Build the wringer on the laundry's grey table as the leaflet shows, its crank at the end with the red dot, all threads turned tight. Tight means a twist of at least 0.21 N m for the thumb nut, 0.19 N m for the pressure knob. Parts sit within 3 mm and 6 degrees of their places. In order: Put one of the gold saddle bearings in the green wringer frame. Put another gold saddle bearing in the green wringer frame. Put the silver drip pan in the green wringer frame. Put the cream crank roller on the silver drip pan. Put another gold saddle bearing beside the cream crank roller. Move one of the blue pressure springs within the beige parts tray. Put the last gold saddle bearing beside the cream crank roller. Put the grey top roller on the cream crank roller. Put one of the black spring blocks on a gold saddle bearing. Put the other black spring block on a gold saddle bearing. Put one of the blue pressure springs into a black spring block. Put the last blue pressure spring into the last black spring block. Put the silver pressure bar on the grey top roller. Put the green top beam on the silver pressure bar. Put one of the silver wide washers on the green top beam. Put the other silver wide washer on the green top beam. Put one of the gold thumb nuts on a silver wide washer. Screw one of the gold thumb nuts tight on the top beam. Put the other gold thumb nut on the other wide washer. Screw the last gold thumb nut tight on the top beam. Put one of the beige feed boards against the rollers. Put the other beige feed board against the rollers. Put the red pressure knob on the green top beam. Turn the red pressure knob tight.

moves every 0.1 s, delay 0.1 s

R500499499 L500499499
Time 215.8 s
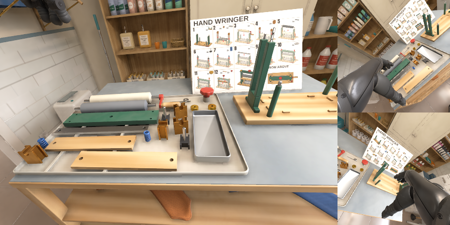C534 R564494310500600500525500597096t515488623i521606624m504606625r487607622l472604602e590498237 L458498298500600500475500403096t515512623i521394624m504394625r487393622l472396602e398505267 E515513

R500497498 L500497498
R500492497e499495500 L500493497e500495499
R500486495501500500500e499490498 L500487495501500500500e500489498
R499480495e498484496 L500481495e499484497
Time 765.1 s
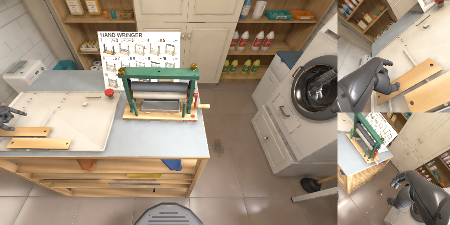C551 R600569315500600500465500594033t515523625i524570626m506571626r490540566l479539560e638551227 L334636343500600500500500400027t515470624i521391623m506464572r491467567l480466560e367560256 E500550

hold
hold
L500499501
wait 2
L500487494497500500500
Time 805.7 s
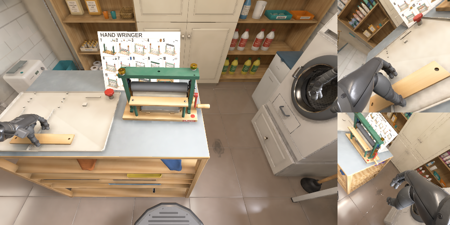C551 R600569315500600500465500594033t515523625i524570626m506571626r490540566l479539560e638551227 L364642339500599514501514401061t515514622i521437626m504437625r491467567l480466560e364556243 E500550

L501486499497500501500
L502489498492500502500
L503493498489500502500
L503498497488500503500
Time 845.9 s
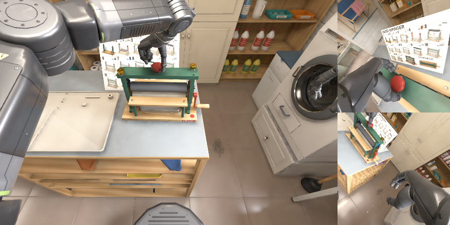C551 R599569315500600500465500594033t515523625i524570626m506571626r490540566l479539560e637551227 L487584379500600500577500437066t509495623i524414626m507414626r490460566l479461559e445530313 E500550

L490499495t502490500
L489499497t503491500
L488499498t503491501
L488499500t504491501
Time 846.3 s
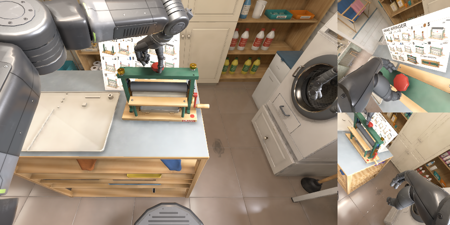C551 R599570315500600500465500594033t515523625i524570626m506571626r490540566l479539560e637551228 L484584377500600500577500437064t510493623i524414626m507414626r490460566l479461559e441529313 E500550

L489499501t505491501
L489499503
L489499504t506492500
L489499505t507493500
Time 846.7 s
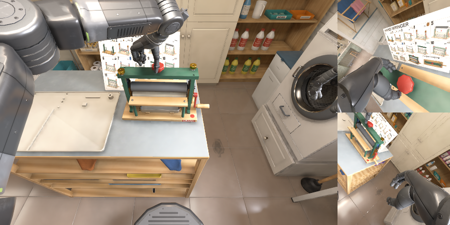C551 R599569315500600500465500594033t515523625i524570626m506571626r490540566l479539560e638551228 L481584377500600500577500436062t511491624i524414626m507414626r490460566l479461559e438529313 E500550

L491500505t508493500
L494500504t508494500
Lt509496500
hold
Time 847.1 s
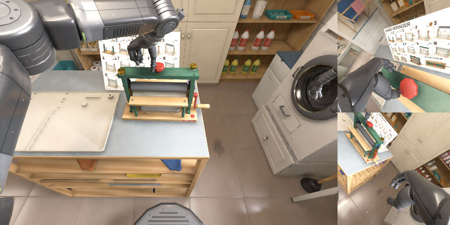C551 R600569315500600500465500594033t515523625i524570626m506571626r490540566l479539560e638551227 L479584378500600500577500436059t512488624i524414626m507414626r490460566l479461559e436529312 E500550

Lt509499501
Lt508496501m500501500
L498499499t504499501i500504500m500505500e500496499
L495499495t503500500
L499499492i500504500
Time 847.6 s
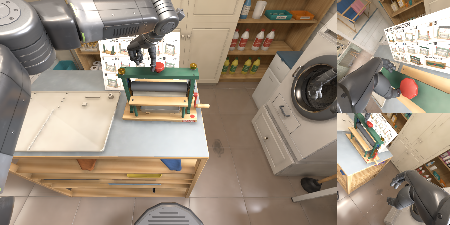C551 R600569315500600500465500594033t515523625i524570626m506571626r490540566l479539560e638551227 L478584378500600500577500436057t513487625i524415626m507415626r490460566l479461559e436529312 E500550

L508500491t501497499i500501500m500502499l500499500
L517499493t500501500i500501500m500500499
L521499497t500501500
L522500502500498500500
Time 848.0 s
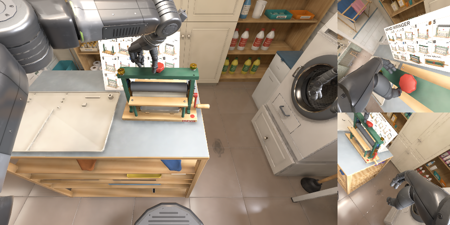C551 R600570315500600500465500594033t515523625i524570626m506571626r490540566l479539560e638551227 L482584375500600500577500437053t514486624i524418626m507419625r490460566l479461559e439528312 E500550

L522501505500495500500
L516501505500495500500
hold
hold
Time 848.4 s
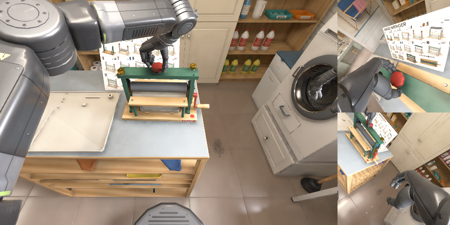C551 R599570315500600500465500594033t515523625i524570626m506571626r490540566l479539560e637551227 L489585376500600500580500440054t515488624i524418626m507418625r490460566l479461559e446530313 E500550

hold
L498499499
Lt500499500i500501500m500501500
Lt500495500i500505500m500505500
